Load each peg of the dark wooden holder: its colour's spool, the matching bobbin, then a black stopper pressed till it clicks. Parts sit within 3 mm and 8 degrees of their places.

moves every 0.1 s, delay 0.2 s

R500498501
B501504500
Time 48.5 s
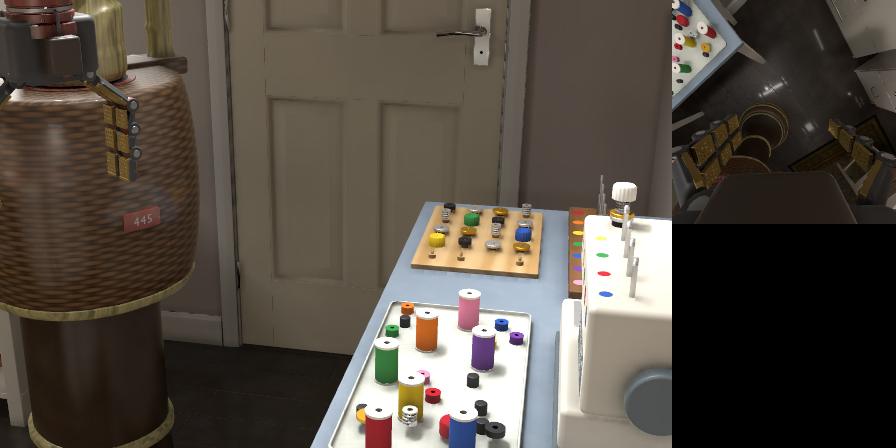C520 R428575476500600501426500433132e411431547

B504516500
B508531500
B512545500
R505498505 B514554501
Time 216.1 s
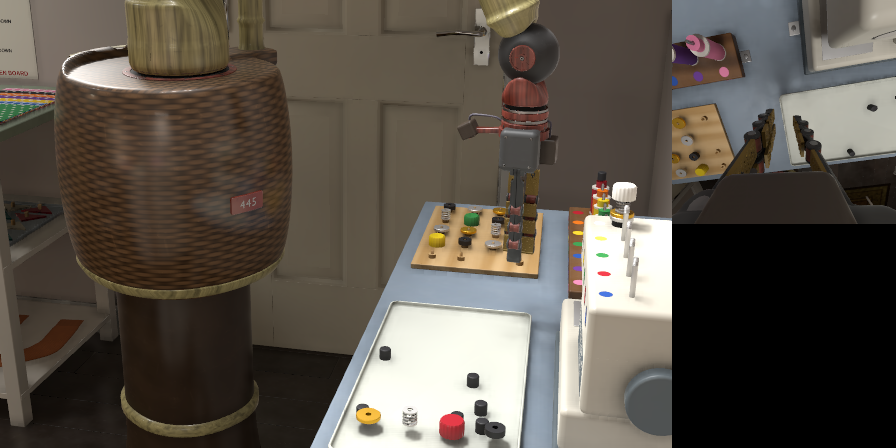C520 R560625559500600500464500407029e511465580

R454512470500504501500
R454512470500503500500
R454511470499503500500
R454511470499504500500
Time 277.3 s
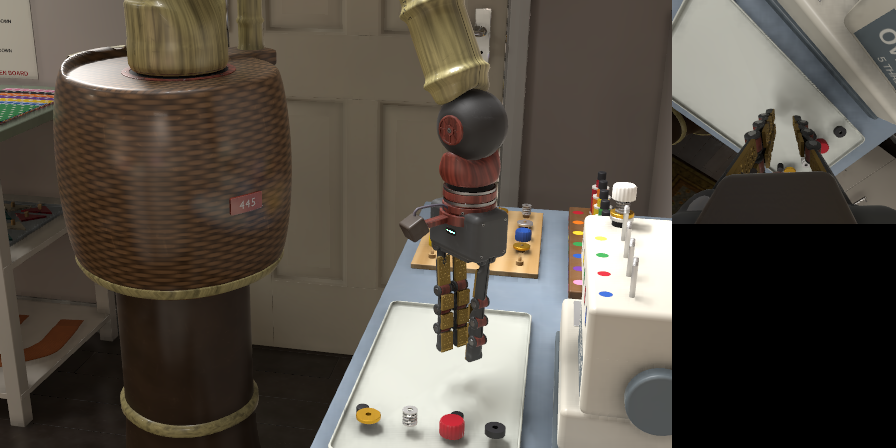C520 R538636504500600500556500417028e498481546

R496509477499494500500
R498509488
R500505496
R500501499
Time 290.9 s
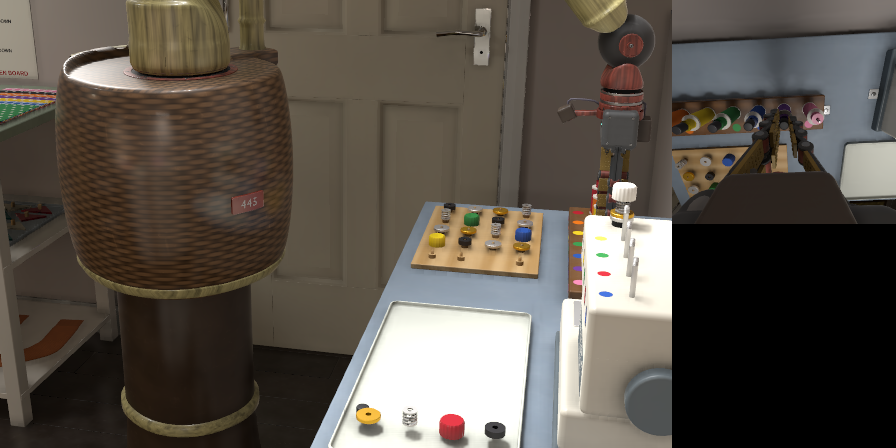C520 R609625596500600499476499403014e533482605

R496508501
R495512501
R493516501
R493517502
R492519502
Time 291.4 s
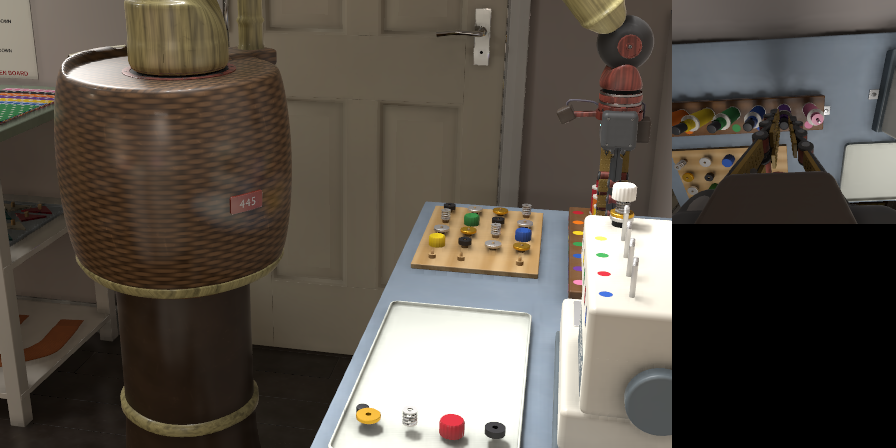C520 R609625595501600499476499403014e533483605

hold
R493518502
R494512501
R496505501
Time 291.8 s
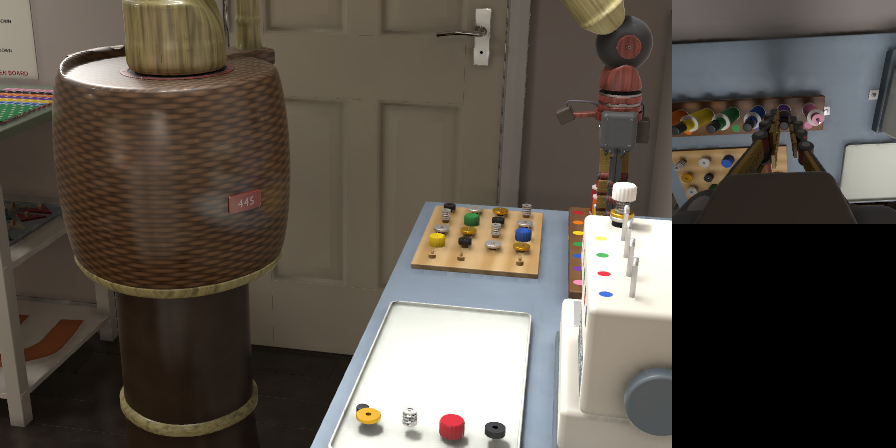C520 R609626595501600498476499403014e534484605

R497500501
R498496501
R498495501
hold
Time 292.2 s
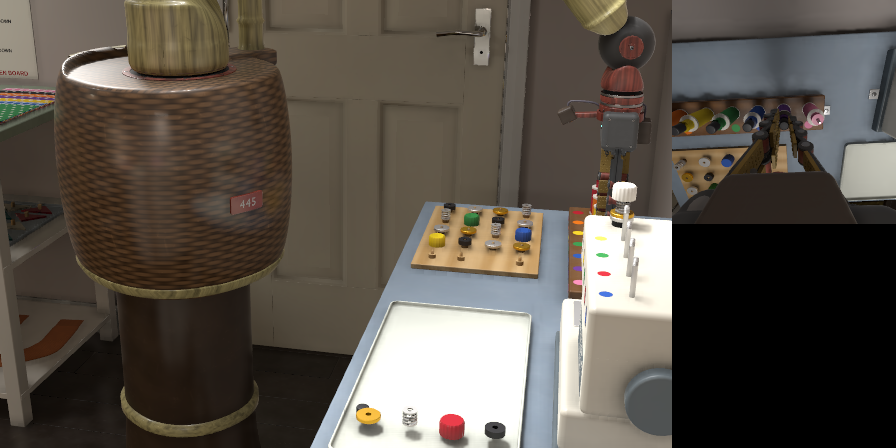C520 R609626595500600499476499403014e533483605

hold
R497497500500500500500
hold
hold
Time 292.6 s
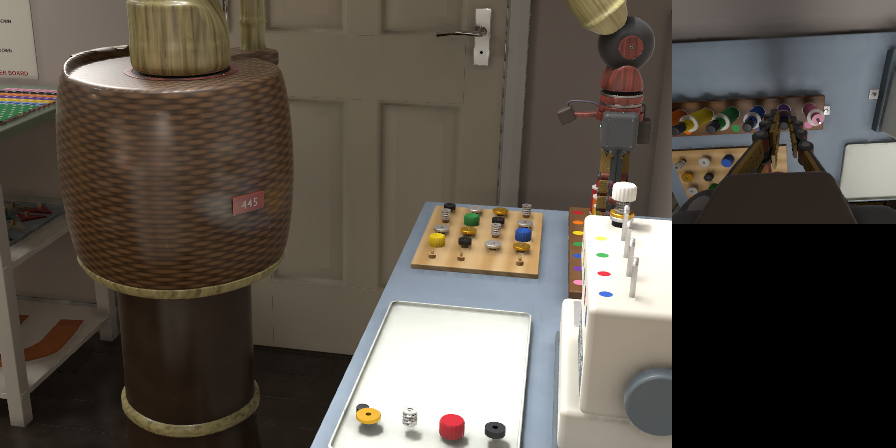C520 R609626595500600498476498403014e533482606

hold
R497497500500500500511
hold
hold
hold
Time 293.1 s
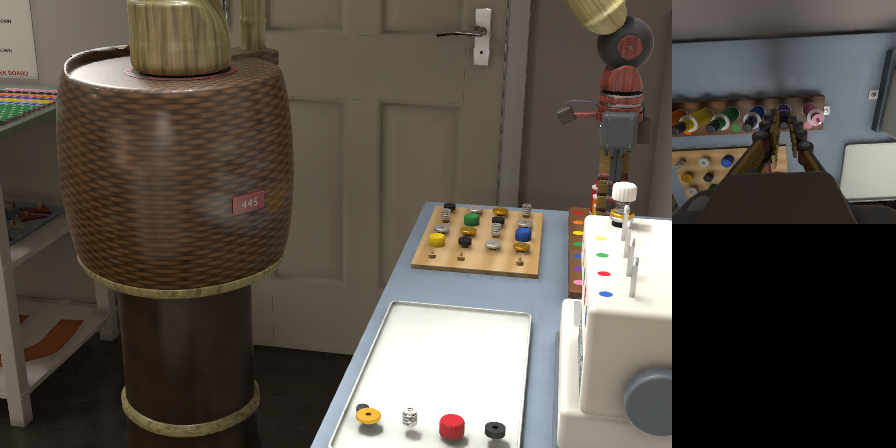C520 R609626595501600498476498403014e533482606

R498497500
hold
hold
hold
